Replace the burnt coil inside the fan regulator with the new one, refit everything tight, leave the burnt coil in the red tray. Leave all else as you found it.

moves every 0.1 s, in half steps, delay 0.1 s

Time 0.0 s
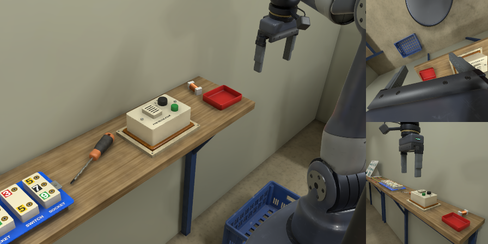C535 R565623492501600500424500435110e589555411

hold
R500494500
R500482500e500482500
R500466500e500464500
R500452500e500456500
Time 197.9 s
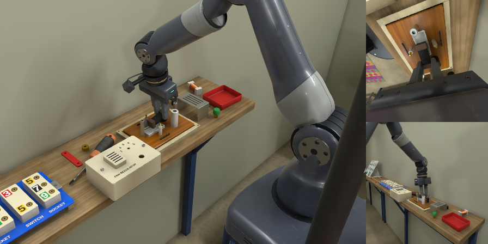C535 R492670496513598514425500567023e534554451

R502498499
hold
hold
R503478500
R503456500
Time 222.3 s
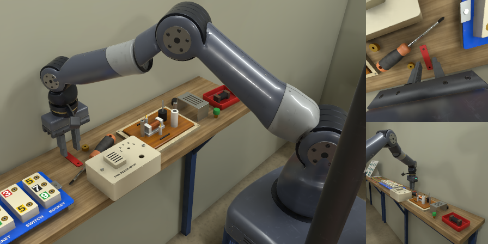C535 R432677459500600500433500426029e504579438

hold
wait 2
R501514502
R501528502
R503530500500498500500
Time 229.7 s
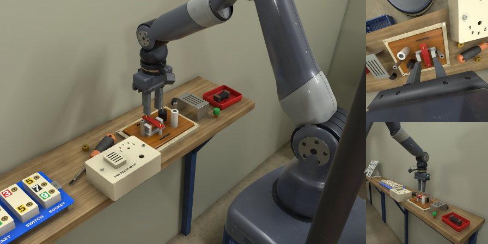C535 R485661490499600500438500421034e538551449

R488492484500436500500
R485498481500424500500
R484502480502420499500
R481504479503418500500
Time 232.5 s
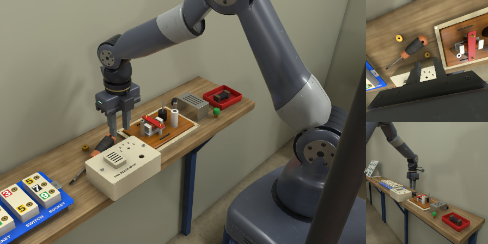C535 R464666468500600500568500573034e526555441

R503514500
R504530499
R504548499
R504556499
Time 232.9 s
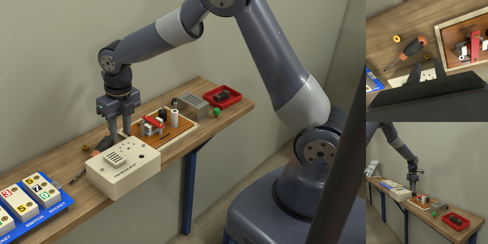C535 R465669468500600500568500573034e525556441

R504552499
R504542499
R503528500
R503516500
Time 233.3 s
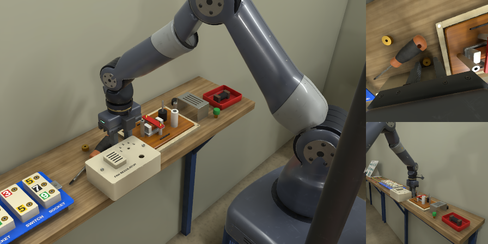C535 R465681468500600500568500573034e520561444

R503506500
hold
hold
R503498500500500500466
hold
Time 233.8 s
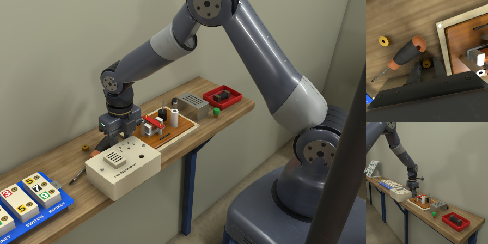C535 R465683468500600500568500573034e519563444

hold
hold
R500500500
hold
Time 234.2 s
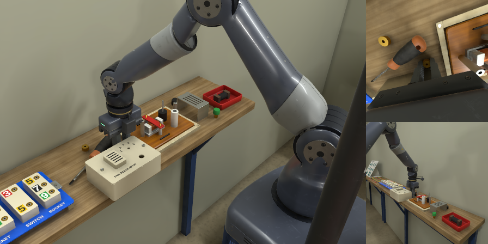C535 R465683468500600500568500573018e519563444

hold
R503500500
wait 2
R503480500
R503458500
R504436499
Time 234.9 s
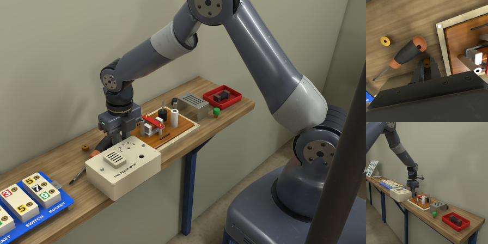C535 R465680468500600500568500573018e520562444

R504424499
R507430502500502500500
R515446509500504500500
R537460524500510500500
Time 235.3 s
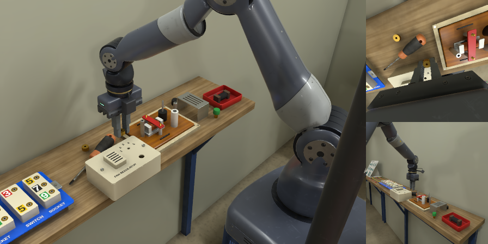C535 R466666469500600500569500573018e526555441

R560472537500516500500
R573482547500522500500
R578490551500522500500
R569506545500520500500
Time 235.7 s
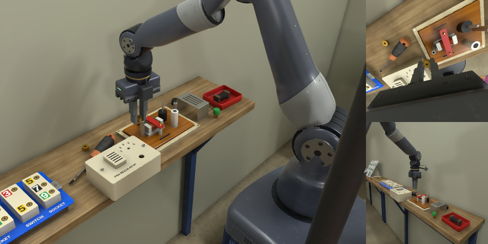C535 R478661477500600500578500563018e535550442

R558520538500516500500
R542524528502512499500
R529522518502508499500
R517516509
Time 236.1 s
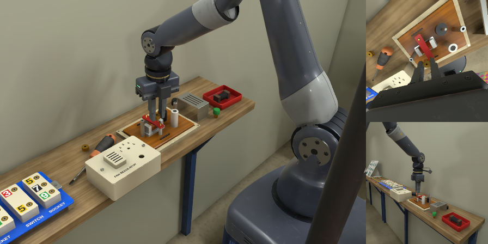C535 R489664484500600500584500554018e540548446

R509508505500502500500
R504504502
R503502500
hold
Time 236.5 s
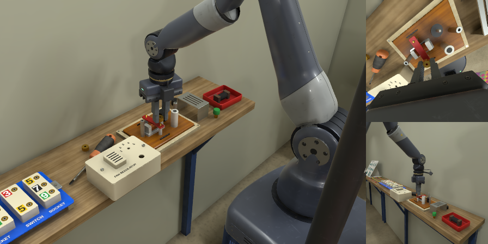C535 R491667485500600500585500553018e540549448

R503498500
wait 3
R503502498
R503504498
R503504498
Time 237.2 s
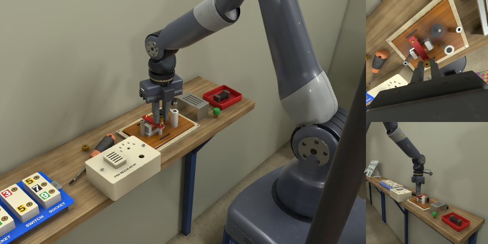C535 R491667485500600500585500553018e540549448

hold
R503500500
hold
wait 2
R502500499500522500500
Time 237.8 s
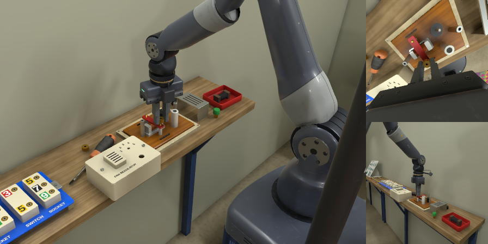C535 R491668485500600500585500553018e539549448

R502502499500560500500
R502504499498586501500
R503504500498596501500
R503504500500594500500
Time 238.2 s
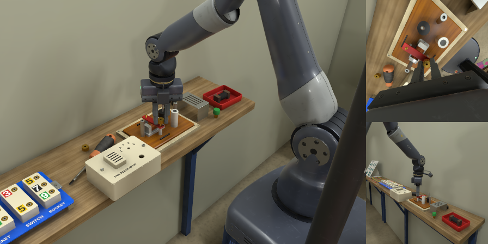C535 R491668485500600500600500510018e539550448

R503504500499596498500
R503502500499596498500
R503500500500594500500
R503500500500596500500
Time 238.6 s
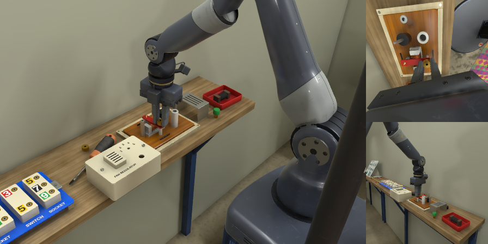C535 R491669485500600500581500442018e538550448

R503502500498594501500
R503504500498596501500
R503504500500596500500
R503504500499596498500
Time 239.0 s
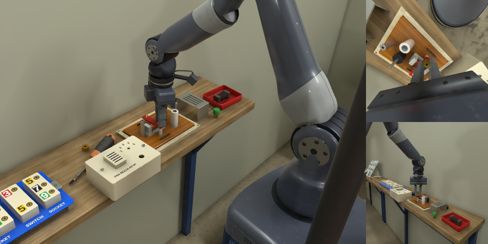C535 R491669485500600500524500403018e538550448

R503504500499596498500
R503502500500596500500
R503502500500594500500
R503502500498594501500
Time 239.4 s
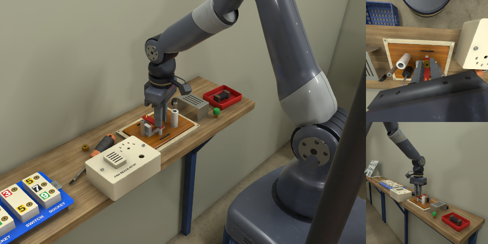C535 R491669485500600500462500407018e538550448

R503502500498594501500
R503502500498596501500
R503502500500594500500
R503504500497596500500
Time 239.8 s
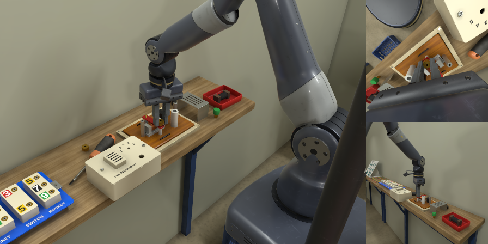C535 R491669485500600500411500454017e538550448

R503502500498596501500
R503502500500594500500
R503502500500594500500
R503502500498596501500
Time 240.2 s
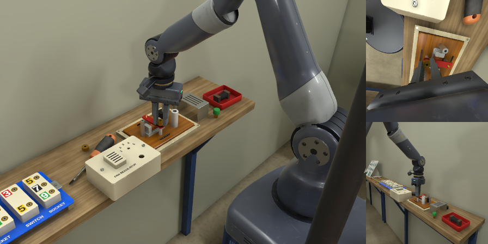C535 R491669485500600500405500532017e538550448

R503502500498594501500
R503502500498594501500
R503504500500598500500
R503504500500596500500
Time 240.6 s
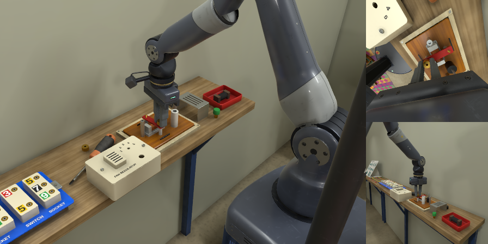C535 R491669485500600500449500586017e538550448

R503502500498594501500
R503502500497594500500
R503502500499568498500
R503502500500528500500
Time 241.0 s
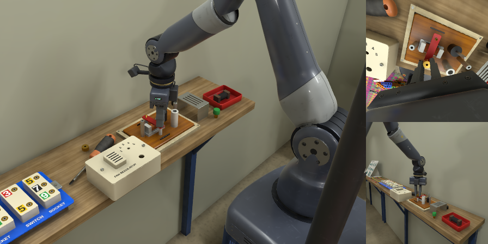C535 R491669485500600500515500599017e538550449

R503502500500506500500
hold
R503498500500500500510
hold
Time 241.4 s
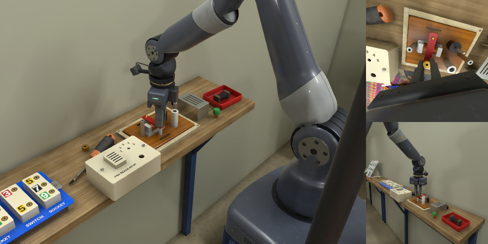C535 R491669485500600500522500598017e538550448

hold
R503498500
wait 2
R503500500500452500500
R503500500500404500500
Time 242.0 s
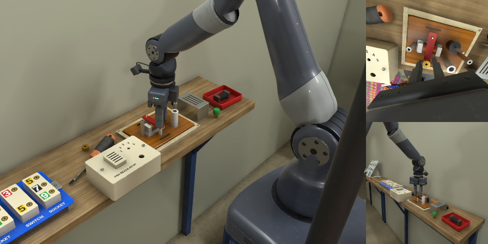C535 R492669485500600500522500598027e539550448

R502500499500386500500
R502498499501386502500
R502498499501384502500
R503498500502386499500
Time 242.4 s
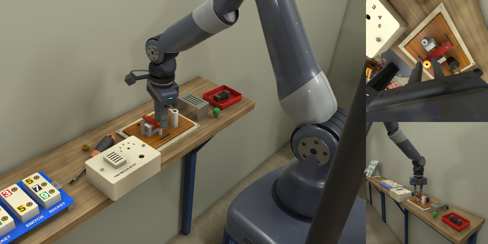C535 R492669485500600500447500585027e539550449

R503500500502386499500
R502500499500386500500
R502498499500384500500
R501498502501386502500
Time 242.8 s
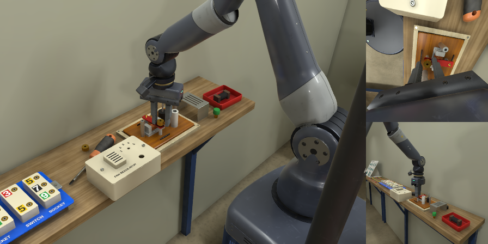C535 R492670485500600500401500516027e538550448

R501498502501384502500
R502500499500386500500
R502500499500386500500
R503498500500386500500
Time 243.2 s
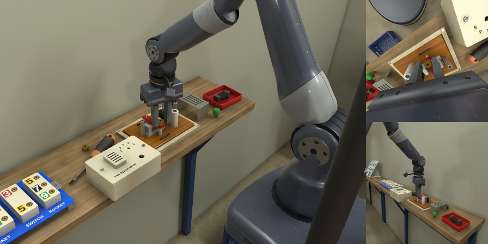C535 R492669485500600500423500436027e539550449

R503498500502386499500
R502498499503386500500
R502500499501384502500
R503498500500384500500
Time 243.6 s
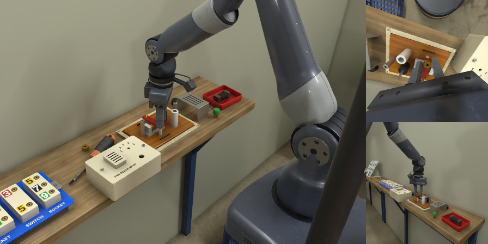C535 R492669485501600500487500401027e538550448

R503498500500386500500
R502500499500386500500
R502500499501386502500
R500498500501384502500
